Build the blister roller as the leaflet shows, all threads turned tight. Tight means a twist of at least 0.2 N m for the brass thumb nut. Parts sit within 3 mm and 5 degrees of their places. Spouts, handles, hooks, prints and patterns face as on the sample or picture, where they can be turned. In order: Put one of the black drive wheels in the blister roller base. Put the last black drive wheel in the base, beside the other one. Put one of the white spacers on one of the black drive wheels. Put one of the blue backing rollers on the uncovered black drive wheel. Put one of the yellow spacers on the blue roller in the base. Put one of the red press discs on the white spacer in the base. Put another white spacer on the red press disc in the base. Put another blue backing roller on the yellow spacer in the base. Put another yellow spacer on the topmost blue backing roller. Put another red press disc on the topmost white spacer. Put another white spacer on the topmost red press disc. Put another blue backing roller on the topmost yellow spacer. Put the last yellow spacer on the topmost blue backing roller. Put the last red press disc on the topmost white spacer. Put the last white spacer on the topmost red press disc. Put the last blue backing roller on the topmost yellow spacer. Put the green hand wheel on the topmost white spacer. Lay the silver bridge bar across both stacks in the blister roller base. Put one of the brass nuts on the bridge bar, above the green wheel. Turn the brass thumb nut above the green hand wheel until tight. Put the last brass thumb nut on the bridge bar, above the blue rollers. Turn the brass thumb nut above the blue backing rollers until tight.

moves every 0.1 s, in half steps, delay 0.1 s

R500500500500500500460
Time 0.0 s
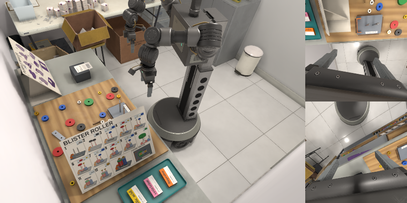C548 R480712557500600500530500405110e501606609 L508698446500600500470500595110e570616446

R500500500500528500460
R500500500500574500460e471518518
R500500500500608500461
R499500503500620500500
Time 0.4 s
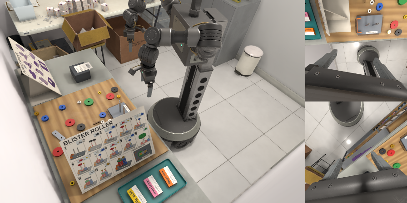C548 R480712557500600500499500400080e499608610 L508698446500600500470500595110e570616446

R498500501500622500500
R500500500500622500500
R502500499500620500500
R501500502500620500500e481514508
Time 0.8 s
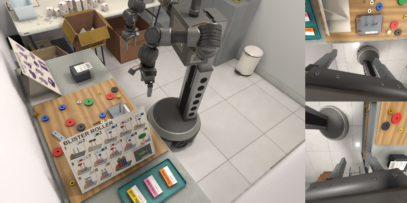C548 R480712557500600500432500426063e492612614 L508698446500600500470500595110e570617446

R501500502500622500500
R500500500500622500500
R500500500500620500500
R500500500500620500500e486514505
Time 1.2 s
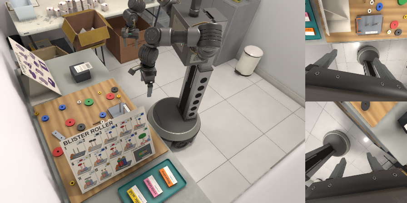C548 R480712557500600500400500501063e488615615 L508698446500600500470500595110e570616446

R500500500500620500500
R500500500500622500500
R500500500500620500500
R500500500500622500500
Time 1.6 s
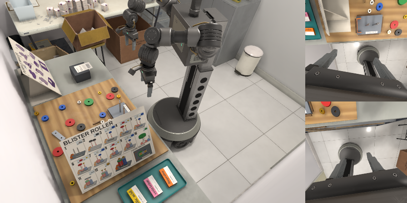C548 R480712557500600500441500581063e485618616 L508698446500600500470500595110e570616446

R500500500500622500500e488514501
R501500502500622500500
R501498502500620500500
R501500502502620499500e493512500
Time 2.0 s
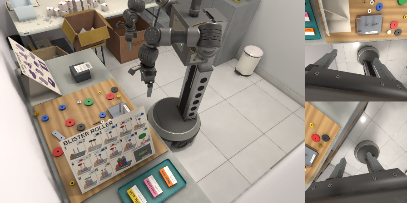C548 R480712557500600500521500598063e482622617 L508698446500600500470500595110e570616446

R501498504503596501500
R503494512502554503500
R508496529503526505500
R511506548507524507500
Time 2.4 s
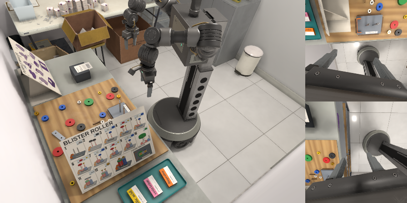C548 R480712558499600501569500573063e481623618 L508698446500600500470500595110e570617446

R513518561510530508500e499494520
R516526569511534509500
R516530569513534508500
R519534570515536507500
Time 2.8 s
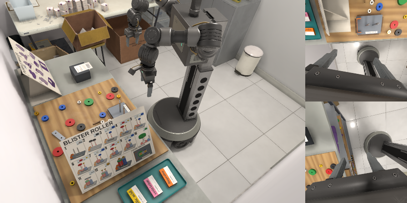C548 R482715569494600507581500559063e481622622 L508698446500600500470500595110e570616446

R519536570515536507500
R518538572515536507500
R517538571515534504500
R518540572517536503500e491512501
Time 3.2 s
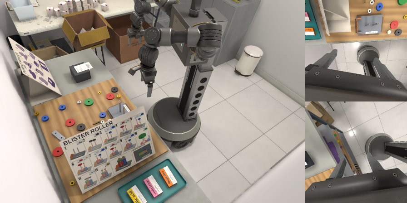C548 R486723585492598519594501535063e478625624 L508698446500600500470500595110e570616446

R517540571517536503500e493510500
R519540570516534501500e489516502
R520542569516534501500
R520544571516536501500
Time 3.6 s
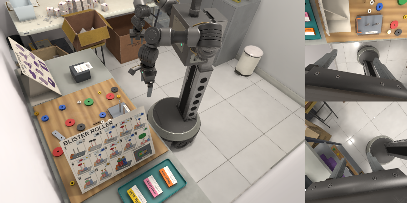C548 R489731599497595531599500511063e476628625 L508698446500600500470500595110e570616446

R517544571516536499500
R519544570515536497500
R520546569515534497500
R521548570515536497500
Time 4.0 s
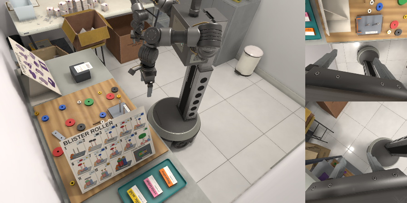C548 R493740613506591541599500486063e471636628 L508698446500600500470500595110e570616446

R520550569517536496500
R519550570515536494500
R517554568514534495500e481556542
R518556565513532494500
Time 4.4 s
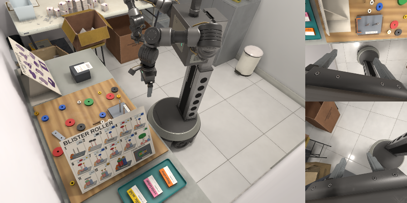C548 R496750627520586547593500462063e466648635 L508698446500600500470500595110e570616446

R515550550511526495500
R510540532507518495500
R506526515
hold
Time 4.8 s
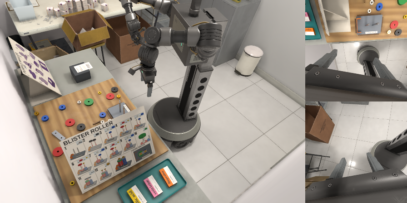C548 R499759636530582549585500447063e463658643 L508698446500600500470500595110e570616446

R500502500501500502500
hold
R500498500500500500500
B500500501
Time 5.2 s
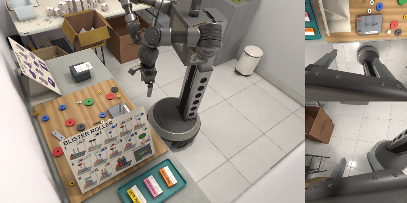C548 R499760636530582549585500447063e462660643 L508698446500600500470500595110e570616446

R500500500 B502500506
B506500516
B511500528
L499502496 B515501538
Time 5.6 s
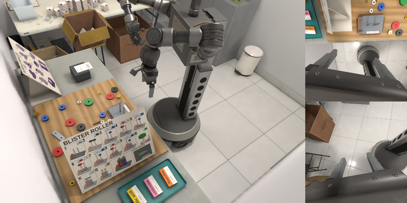C548 R496760634529582549586500450063e460660640 L511697444500600500467500595110e572616445

B519501548
R499500496 L502500496 B523501557
B525501563
L502500499 B528502571
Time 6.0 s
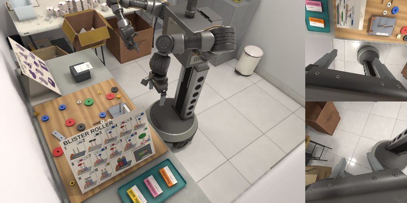C548 R484760619523582553592500461063e447660620 L521698432500600500456500590110e583616441

R499498498 B530502577
B532502581
L502502499 B533503582
B533503583
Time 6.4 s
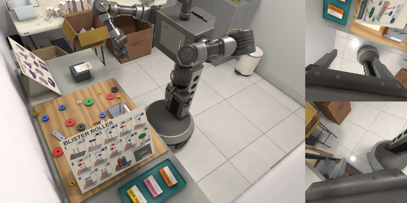C548 R467760589511582556598500482063e430660582 L544698415500600500438500578110e603616437

B532503581
B531502578
B530502575
B528502571
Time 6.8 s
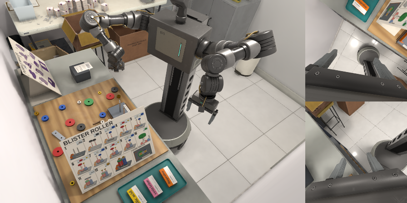C548 R455760550495582557600500508063e422660539 L576698402500600500419500559110e624616439

B525502565
R501500502 B522502556
L501498502 B519501547
B515501537
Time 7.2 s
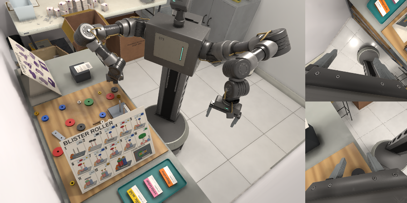C548 R454760521485582556597500526063e423660503 L599698398500600500410500543110e641616444

L497498502 B510501527
R499500503 L497498502 B506501517
R499500506 L497498502
hold
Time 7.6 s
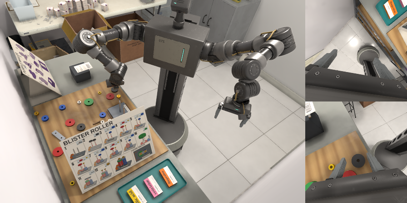C548 R454760511481582555594500533063e426660487 L608698398500600500407500537110e647616446

hold
L498498501
hold
hold
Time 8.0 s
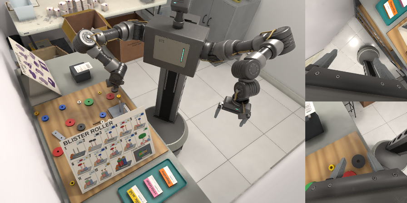C548 R454760511481582554595500533063e426660487 L607698398500600500407500537110e647616446

hold
hold
hold
R500512500 B500500500
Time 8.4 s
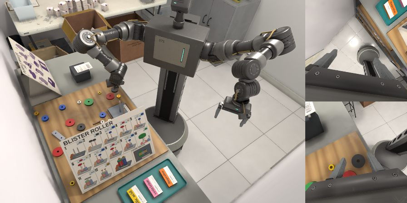C548 R454760511481582554594500533063e426660487 L608698398500600500407500537110e647616446

R502524499
R503536501
R502536499
R500530500
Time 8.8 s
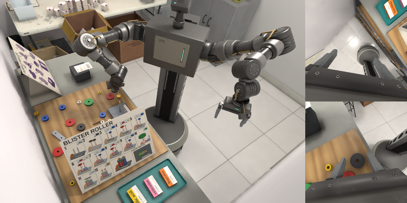C548 R455765511481582555594500533063e426664486 L608698398500600500407500537110e647616447

R500520500
R499510503
hold
R500500500
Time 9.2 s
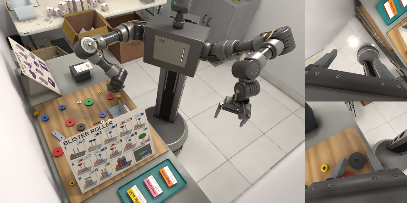C548 R454769511481582555594500533063e426668485 L607698398500600500407500537110e647616446

R500500500500500500460
R500500500500500500460
R500500500500500500460
R500500500500500500460
R500498500500500500490
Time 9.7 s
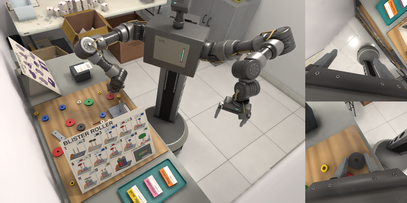C548 R454769511481582554594500533048e426668485 L608698398500600500407500537110e647616446

R500484500500498500490
R501466497500492500490
R504440488500480500500
R508420473500470500500e540422485
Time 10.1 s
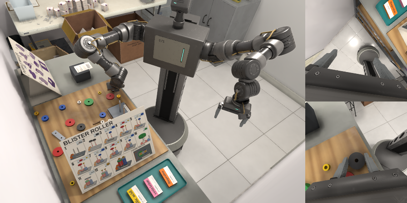C548 R454766511480582554594500535048e427666485 L607698398500600500407500537110e647616446

R516412453500464500500e560410478
R522416437500460500500
R526426421500458500500e588414473
R526436414500460500500e602418476
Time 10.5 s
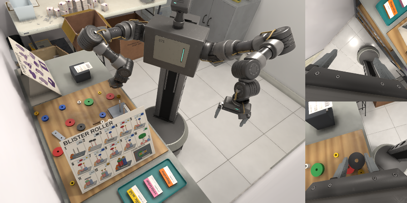C548 R457750503468582547583500556048e437649482 L608698398500600500407500537110e647616446

R529446408501460502500e601432477
R531454404500458500500e591452481
R533462400500458500500e596456485
R534468397498458501500e603458488
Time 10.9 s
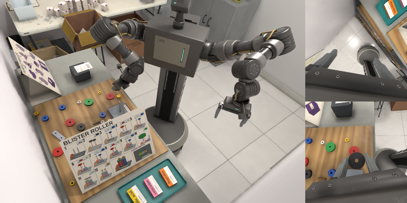C548 R462739487458582539567500574048e456636477 L608698398500600500407500537110e647616446

R534476397498460501500e597472489
R534480394499458498500e584486489
R534492397500460500500e573502486
R529502405498462501500e555518482
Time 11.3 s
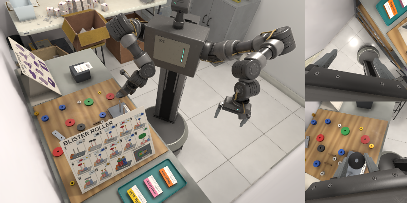C548 R470733467448582525543500590048e475630475 L608698398500600500407500537110e647616446

R523514431498472501500
R512520458499480498500
R503516483499490498500
R499506496
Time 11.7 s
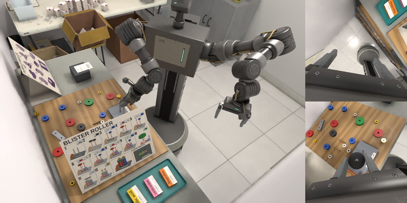C548 R476734449444582512521500598048e484634472 L608698398500600500407500537110e647616446

hold
hold
hold
R500506500
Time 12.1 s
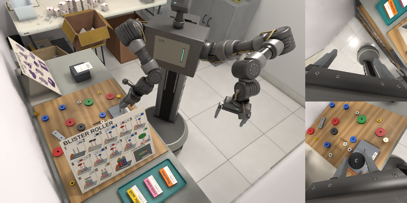C548 R476735449444582511519500598048e484634472 L607698398500600500407500537110e647616446

R500510500
R500516500
R500520500
R500526500
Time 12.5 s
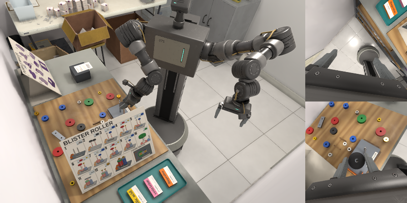C548 R476737449444582511519500598048e484636471 L608698398500600500407500537110e647616446

R500532500
R498542501
R500554500
R500574500
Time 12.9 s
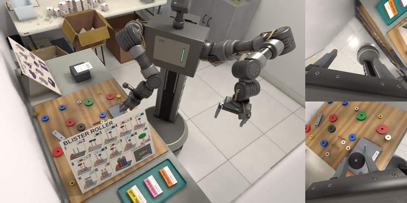C548 R476743449444582511519500598048e484641469 L608698398500600500407500537110e647616446

R500588500e494582473
R500580500e491580477
R500562500
R498540501
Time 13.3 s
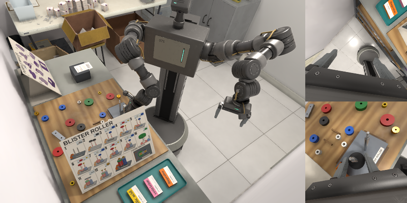C548 R476757449444582511519500598048e483655464 L608698398500600500407500537110e647616447

R499526503
R501512502
hold
hold
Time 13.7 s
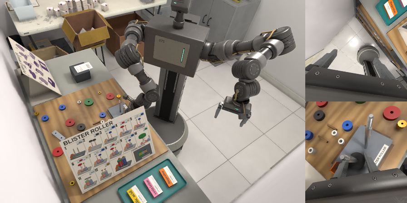C548 R476765449444582511519500598048e483661463 L608698398500600500407500537110e647616447

hold
R498500501500500500510
R498500501500500500508
hold
hold
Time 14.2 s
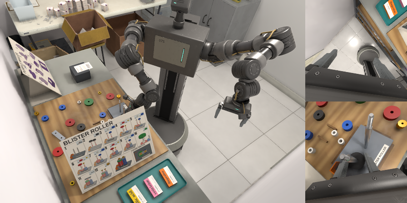C548 R476765449444582511519500598054e483661463 L608698398500600500407500537110e647616446

R500490500
R500474500
R500446500
R500418500
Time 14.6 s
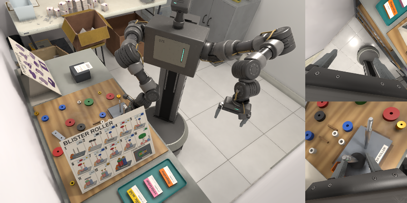C548 R476763449444582511519500598056e483659463 L608698398500600500407500537110e647616446

R500394500
R498382501e499404534
R496388501500494500507
R491402497501482502500
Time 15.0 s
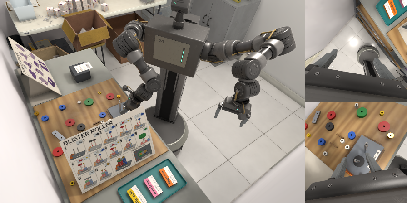C548 R476744448444582511519500598056e481643468 L607698398500600500407500537110e647616446

R472426490501470502500e489426541
R445448480500462500500e471440539
R424474474500460500500
R415500471500458500500
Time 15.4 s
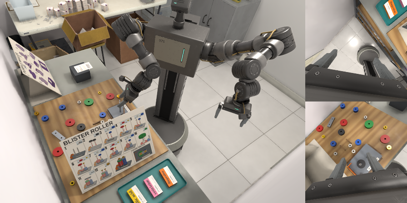C548 R472729447443582502504500600063e478628476 L608698398500600500407500537110e647616447

R414518469500458500500
R415528471500458500500e408520514
R420534472500460500500e392540516
R421540474500458500500e375558520
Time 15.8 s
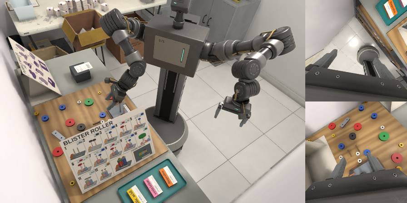C548 R454730440445582484472500596063e463628480 L607698398500600500407500537110e647616446

R421544474498458501500e381560528
R424546474498458501500e381566538
R427550475499458498493e380574551
R430552475499458498500e379586561
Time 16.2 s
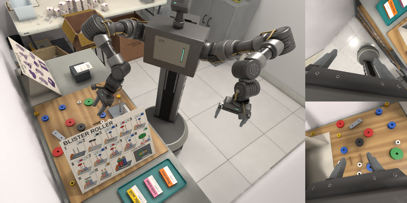C548 R438738435452582470446499584063e440639485 L607698398500600500407500537110e647616446

R430554475497458499500e388592570
R433558476498458501500e398596577
R435558476498458501500e417590574
R442560479500460500500e432588571
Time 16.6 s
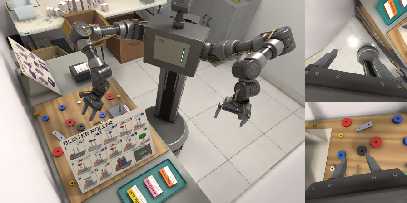C548 R425749430463582457424500566056e417657497 L607698398500600500407500537110e647616446

R453554484499466498507e450572561
R470542489497474499500
R488526493497484499500
hold
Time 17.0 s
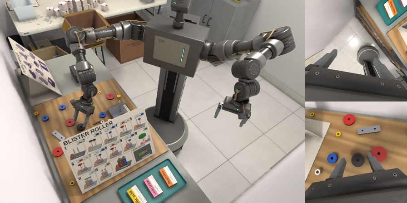C548 R415760426473582450411500546063e407671508 L607698398500600500407500537110e647616447

R502502499
hold
hold
hold
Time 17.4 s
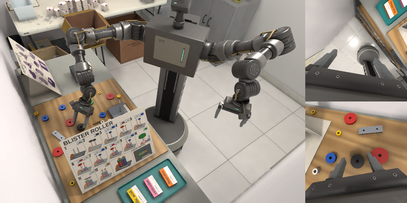C548 R414761426475582448410500544063e406672509 L607698398500600500407500537110e647616447

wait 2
R503508501
R504520502
R503528501
R502530499
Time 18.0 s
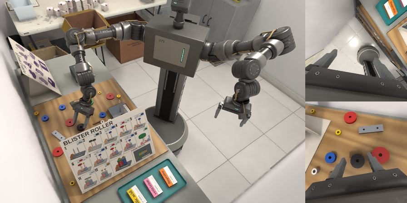C548 R415763426475582448410500544063e406673509 L608698398500600500407500537110e647616447

R500526500
R501518502
R501508502
hold
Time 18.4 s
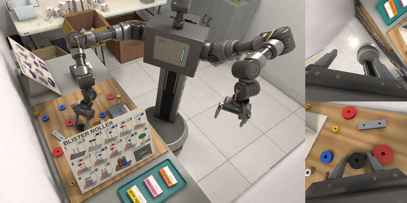C548 R415768426475582448410500544063e407676508 L607698398500600500407500537110e647616447

R500500500
R500500500500498500460
R500500500500498500460
R500500500500500500460
R500498500500500500460
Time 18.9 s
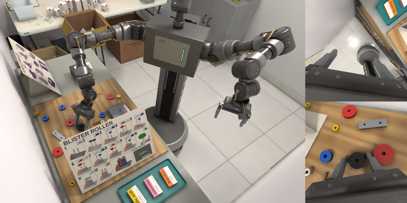C548 R415769426475582448410500543054e407677508 L607698398500600500407500537110e647616447

R500498500500500500490
R500498500500500500490
R501492502500500500490
R504478502500498500500
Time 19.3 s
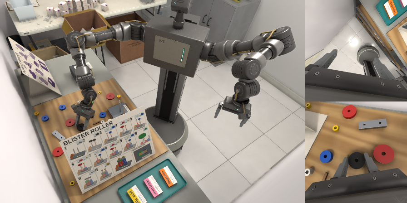C548 R415768426475582448410500543047e407676508 L608698398500600500407500537110e647616447

R516462509500490500500
R534450518500478500500
R552444527500466500500
R560448531500462500500
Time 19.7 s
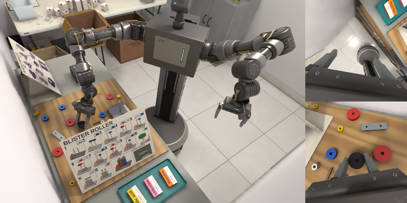C548 R418762428479582446407500537047e405673511 L607698398500600500407500537110e647616447

R563454532500460500500e485468542
R563458532502458499500
R563460532502458499500
R565462531502458499500
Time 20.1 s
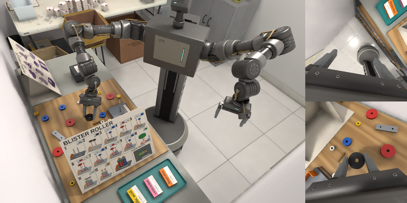C548 R430752434494582443401500510047e402666519 L607698398500600500407500537110e647616446

R563462532500460500500
R563462532499458498500
R561466533499460498500
R563468532500460500500
